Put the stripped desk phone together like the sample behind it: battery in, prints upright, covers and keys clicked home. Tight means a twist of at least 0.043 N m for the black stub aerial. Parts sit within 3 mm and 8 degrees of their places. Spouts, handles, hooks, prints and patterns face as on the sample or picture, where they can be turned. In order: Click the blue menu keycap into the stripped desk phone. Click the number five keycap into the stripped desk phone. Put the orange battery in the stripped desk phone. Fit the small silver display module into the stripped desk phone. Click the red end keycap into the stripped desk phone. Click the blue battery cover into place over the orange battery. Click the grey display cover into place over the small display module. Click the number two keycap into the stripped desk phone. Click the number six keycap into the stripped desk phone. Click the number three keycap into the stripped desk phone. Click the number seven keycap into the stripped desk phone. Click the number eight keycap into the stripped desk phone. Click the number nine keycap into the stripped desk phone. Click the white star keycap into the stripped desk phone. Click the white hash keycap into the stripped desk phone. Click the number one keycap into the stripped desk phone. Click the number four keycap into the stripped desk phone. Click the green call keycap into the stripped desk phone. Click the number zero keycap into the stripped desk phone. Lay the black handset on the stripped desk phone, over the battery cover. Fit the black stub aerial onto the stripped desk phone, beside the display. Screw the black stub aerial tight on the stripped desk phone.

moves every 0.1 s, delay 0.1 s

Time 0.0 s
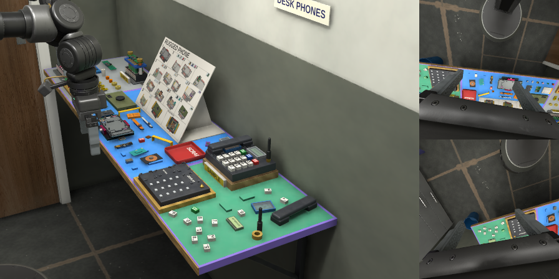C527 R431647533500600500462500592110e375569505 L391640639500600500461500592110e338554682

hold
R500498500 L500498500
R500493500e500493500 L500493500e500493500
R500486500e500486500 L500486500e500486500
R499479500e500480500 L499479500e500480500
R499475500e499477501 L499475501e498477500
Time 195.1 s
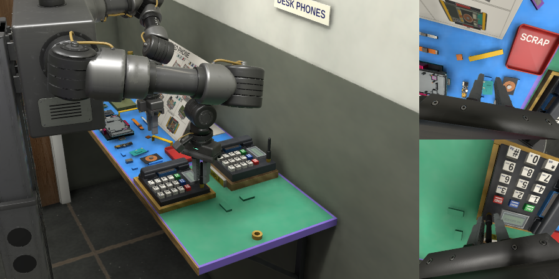C527 R495709590500600500417501555023e521615542 L452705666500600500548500412024e446606719

R500500500500498500500
R500500500500480500500
R500500500500457501500e501490503
R500500500500442501500
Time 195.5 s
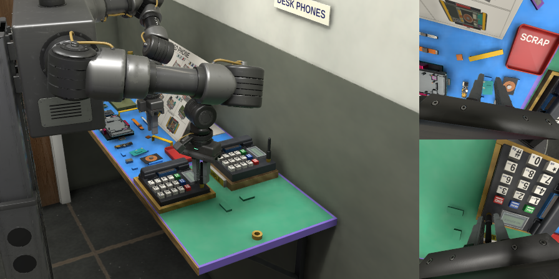C527 R495709591501600500412501547022e521615542 L452705666500600500548500412024e446606719

R500500500500439500500
R500499500500437500500e501487505
R500499500500437500500
R500500500500437500500e500485507
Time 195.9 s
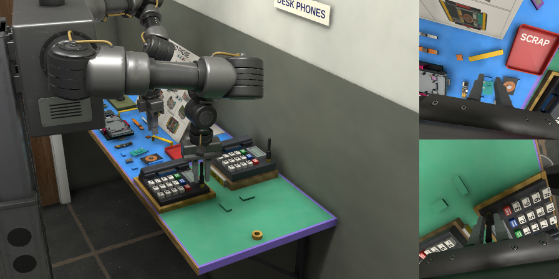C527 R495709591500600500406500466022e521610544 L452705666500600500548500412024e446606719

R499500500500437500500
R500500500500437500500
R500500500500438500500
R500500499500438500500e498485509
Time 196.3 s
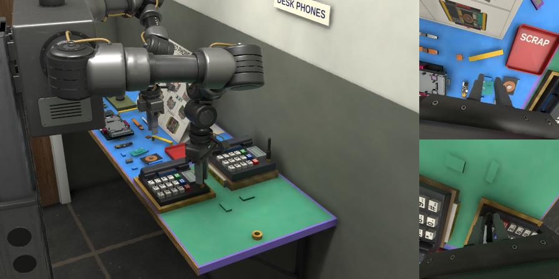C527 R495709591500600500466500406022e521605547 L452705666500600500548500412024e446606719

R500499499500437500500
R500499500500438500500e499492504
R500500501500438500500e500499500
R500500500500437500500
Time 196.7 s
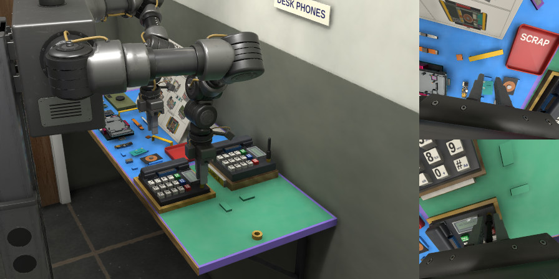C527 R495709591500600500550500413022e520600550 L452705666500600500548500412024e446606719

R500500499500437500500e500501499
R500500499500437500500
R500500500500437500500e500503498 Le500500500
R500499500500437500500
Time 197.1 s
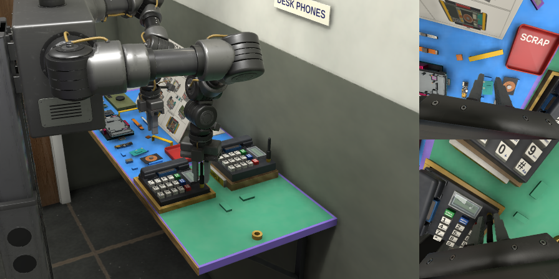C527 R495709590500600500599500483022e520600550 L452705666500600500548500412024e446606719

R500500500499439500500e500500500
R500500500499448500500e501505497
R500500500500461500479
R500500500500477500500
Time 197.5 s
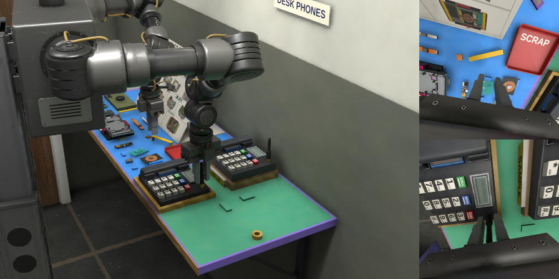C527 R495709591500600500579500562022e520601550 L452705666500600500548500412024e446606719

R500500500500490500500
hold
R500500500500502500500
R500500500500520500500
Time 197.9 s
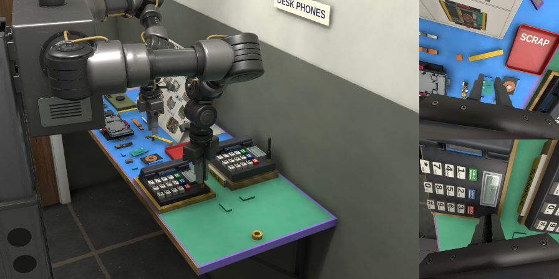C527 R496709590500600500564500577012e520601550 L452705666500600500548500412024e446606719

R500501500500543500500
R500501500500558500500
R500501500501562500500
R500501500501562500500e501512493
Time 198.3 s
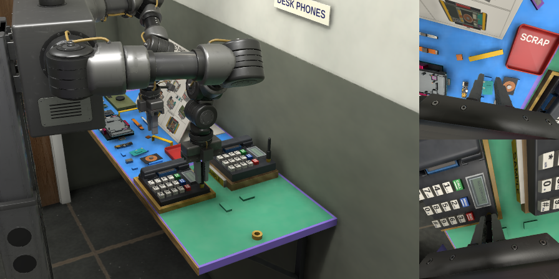C527 R496709590500600499593500537012e520604548 L452705666500600500548500412024e446606719

R500501500500562500500
R500501500500562500500
R500501500500563500500
R500501500500562499500
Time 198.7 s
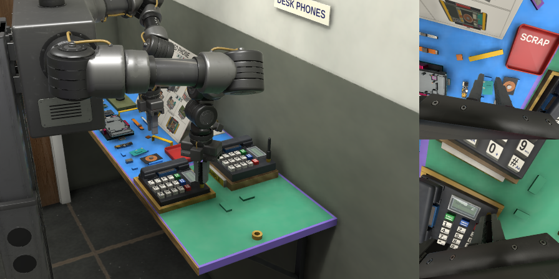C527 R496709590500600500588500453012e521609545 L452705666500600500548500412024e446606719

R500501500500562499500e499512496
R500501500500562500500
R500501500500563500500e500500500
R500501500500562499500
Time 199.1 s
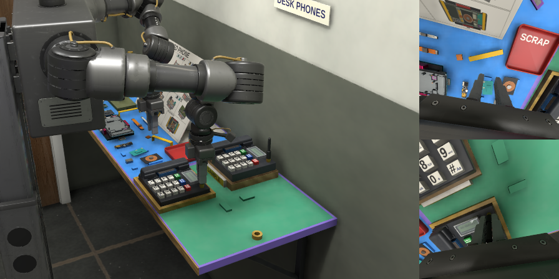C527 R496709590500600500520500402012e521614542 L452705666500600500548500412024e446606719

R500501500500562499500e499503501
R500501500500563500500e500498501
R500501500500563500500
R499501500500563500500e499503501
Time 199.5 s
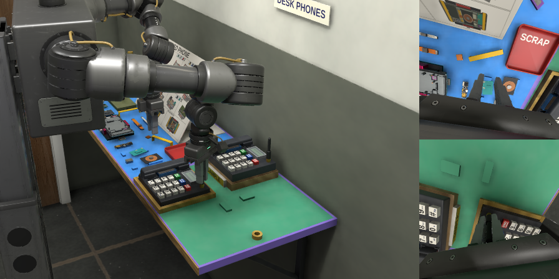C527 R496709590500600500430500429012e521613543 L452705666500600500548500412024e446606719

R500501500500563500500e500499501
R500501500500562500500
R500501501500562500500e500502499
R500501500500552500500e500497502
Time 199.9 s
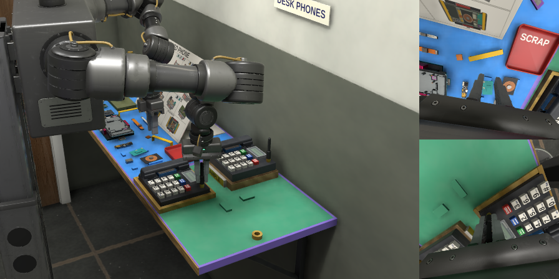C527 R496709590500600500400500498012e521614542 L452705666500600500548500412024e446606719

R500501500500540499500
R500501500500524500500
hold
hold
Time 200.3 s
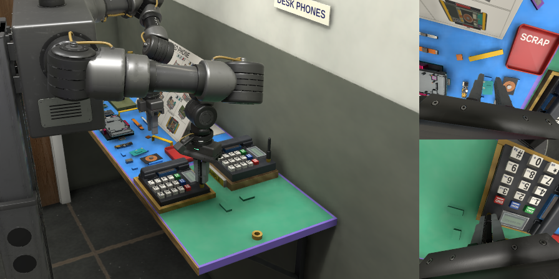C527 R496709590500600500416500554012e521614542 L452705666500600500548500412024e446606719

hold
R500501500500500500510
R500501500500500500509
hold
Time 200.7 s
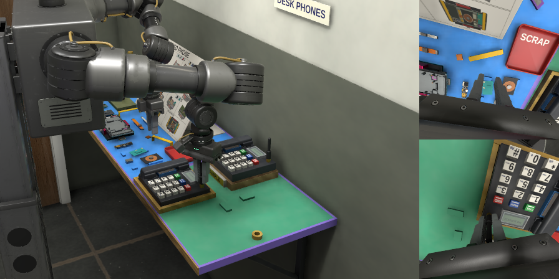C527 R496709590500600500417500556022e521614542 L452705666500600500548500412024e446606719

hold
R500500500500491500500
R499500500500470500500e500493504
R500500500500451500500
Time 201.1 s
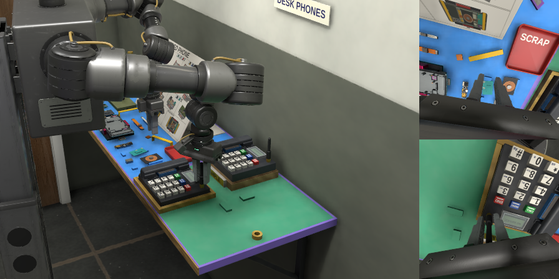C527 R496709591500600500412500548022e521614542 L452705666500600500548500412024e446606719

R500499500500442500500
R500500500500440500500e500486507
R500500500500441500500
R500499500500440500500
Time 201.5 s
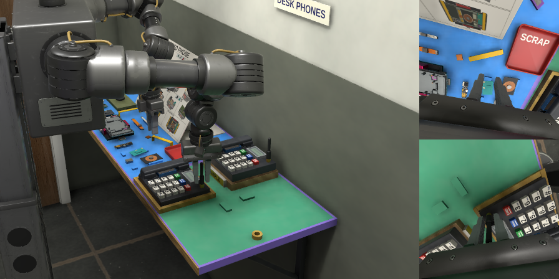C527 R496709591500600500404500470022e521609545 L452705666500600500548500412024e446606719

R499499500500440500500
R500500500500441500500e499487507
R500500500500441500500
R500500500500440500500
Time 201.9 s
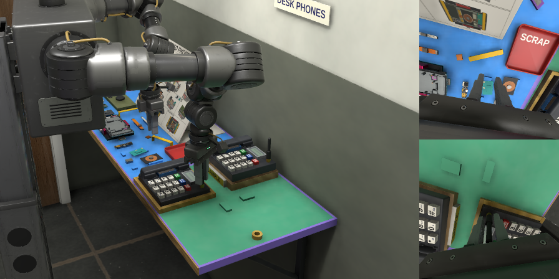C527 R496709591500600500468500405022e520603549 L452705666500600500548500412024e446606719

R499500500500441500500
R500500500500440500500e499497503
R500499500500441500500
R500500499500441500500e500500500 Le500500500
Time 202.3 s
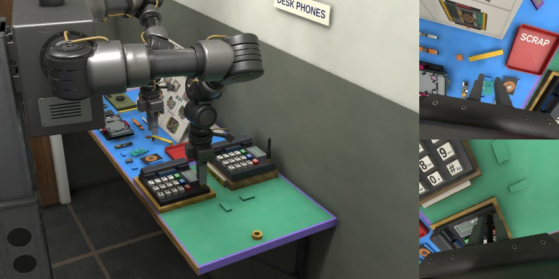C527 R495709591500600500539500408022e520601550 L452705666500600500548500412024e446606719

R500500500500440500500e500499500
R500500500500441500500e499500501
R500500500500441500500e501502497
R500500500500441500500
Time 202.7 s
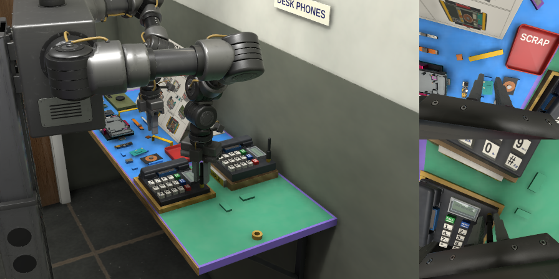C527 R496709591500600500595500467022e520601550 L452705666500600500548500412024e446606719

R500501499499441500500e500502500
R500499500500441500500
R500500500500441500500e500498500
R500499500500445500500e501502497
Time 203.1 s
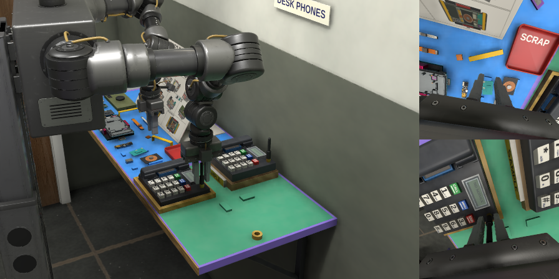C527 R495709591500600500588500548022e520601550 L452705666500600500548500412024e446606719

R500500500500455500500
R500500499500469500479
R500500500500484500500
hold
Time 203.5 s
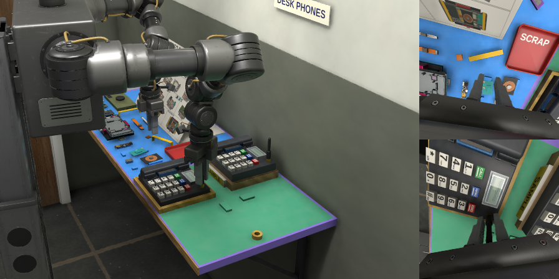C527 R496709590500600500549500587020e520601550 L452705666500600500548500412024e446606719

hold
hold
hold
R500500500500509500500
R500500500500532500500
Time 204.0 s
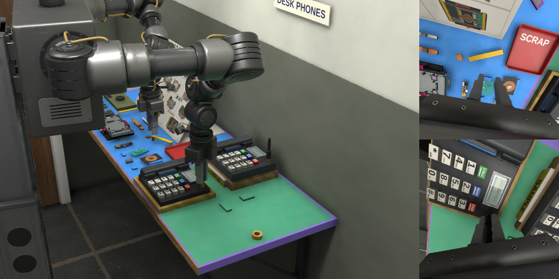C527 R495709591500600500548500588013e520600550 L452705666500600500548500412024e446606719

R500500500500552500500
R500500500500560500500
R500501500500562500500
R500501500500562500500
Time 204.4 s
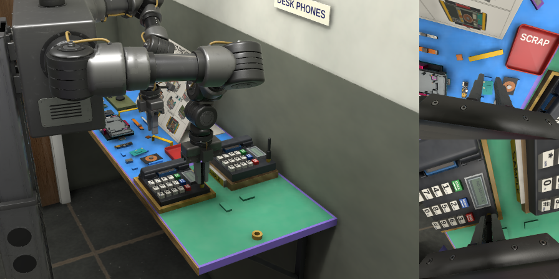C527 R496709591500600500593500536013e521604548 L452705666500600500548500412024e446606719

R500501500500562500500
R500501500500561500500e500511495
R499501500500562500500
R499501500500562500500
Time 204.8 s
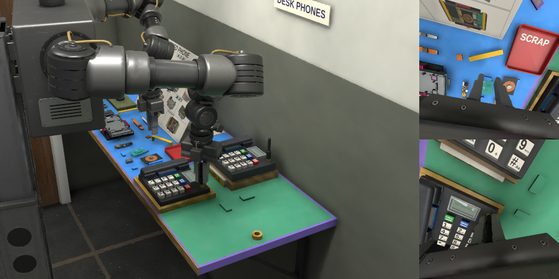C527 R496709591500600500588500452013e521610545 L452705666500600500548500412024e446606719

R499501500500562500500
R499501500500562500500e499509497
R499501500500562500500e500499501
R499501500500562500500
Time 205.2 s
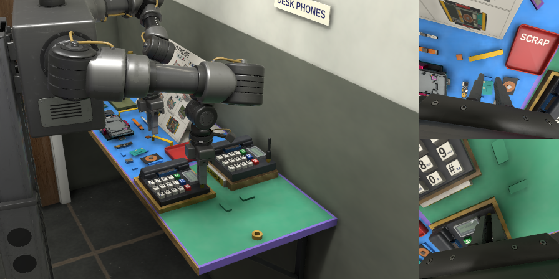C527 R496709591500600500520500402013e521614542 L452705666500600500548500412024e446606719

R499501500500562500500e499503501
R499501500500562500500e500499501
R499501500500558499500
R499501500500546500500
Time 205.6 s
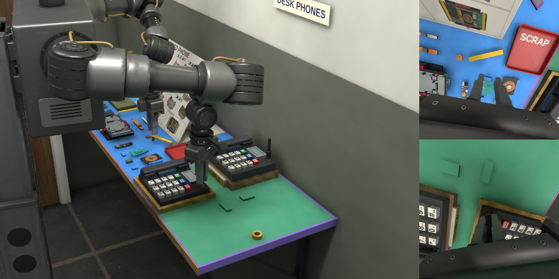C527 R496709590500600500438500422013e521614542 L452705666500600500548500412024e446606719

R499501501500532500500
R499501501500516500500
R499501501500505500500
hold
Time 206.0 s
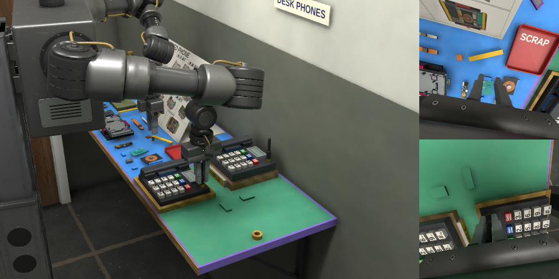C527 R496709590500600500413500451013e521616542 L452705666500600500548500412024e446606719

hold
R499501501500517500500e501490504
R499501501500534500500
R499501501500543500500e500499501
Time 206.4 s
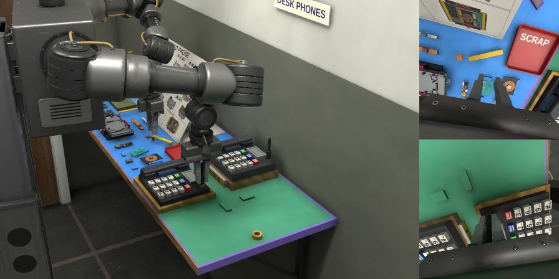C527 R496709590500600500406500465013e521615542 L452705666500600500548500412024e446606719

R500501501500544500500
R500501501500545500500e500498502
R500501501500543500500
R500501501500536500500e500500500
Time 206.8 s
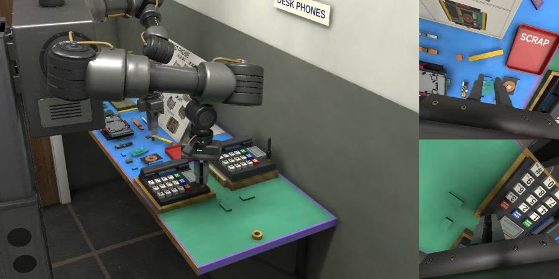C527 R496709590500600500403500526013e521614542 L452705666500600500548500412024e446606719

R500501500500527500500
R499501500500515500500
hold
hold
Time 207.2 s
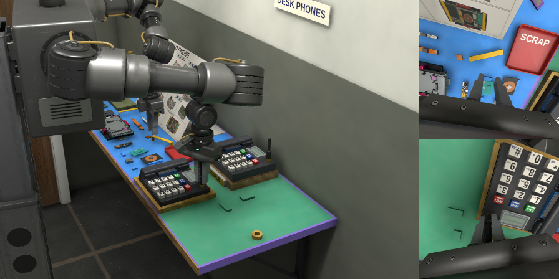C527 R496709591500600500416500554013e521615542 L452705666500600500548500412024e446606719

hold
R499501500500501500510
R499501499500501500506
hold
hold
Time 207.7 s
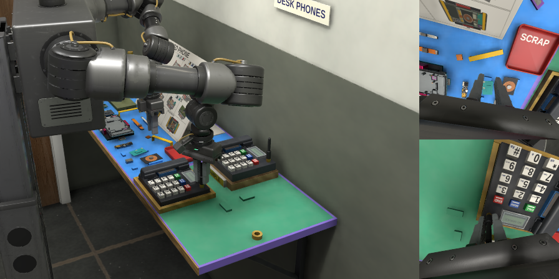C527 R496710591500600500417500555022e521615542 L452705666500600500548500412024e446606719

R500496500
R500489500
R500480500e503479502
R500471500e504466503
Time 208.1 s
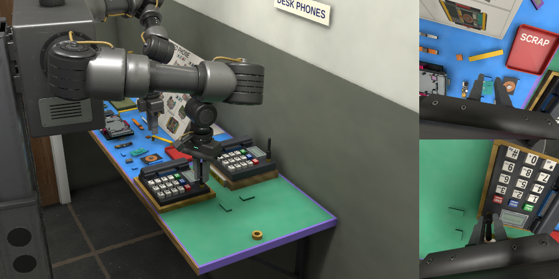C527 R495707591500600500417500556019e521614542 L452705666500600500548500412024e446606719

R500463500500500500540e503462503
R500458500500500500540e503462500
R501460490500500500540e502459492
R502465473500499500526e504459477
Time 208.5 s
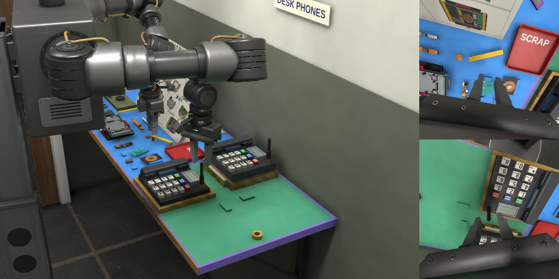C527 R496692590500600500417500555041e522600543 L452705666500600500548500412024e446606719

R503474458e505469463
R503483452e505481456
R503491462
R502496480
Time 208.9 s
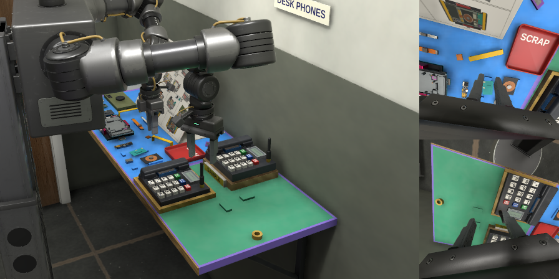C527 R497682574501600500416500555060e524587530 L452705666500600500548500412024e446606719

hold
hold
hold
hold
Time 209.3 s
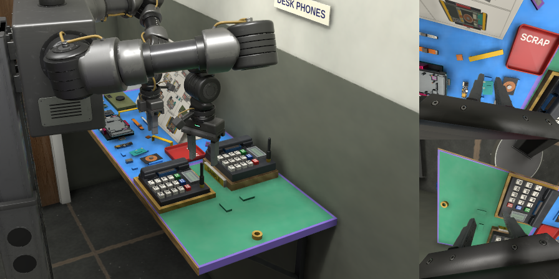C527 R497682572500600500416500555060e525586525 L452705666500600500548500412024e446606719

hold
hold
hold
hold
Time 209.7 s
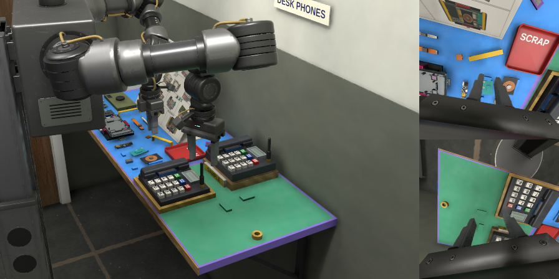C527 R497682571500600500416500555060e525586525 L452705666500600500548500412024e446606719

hold
hold
hold
hold
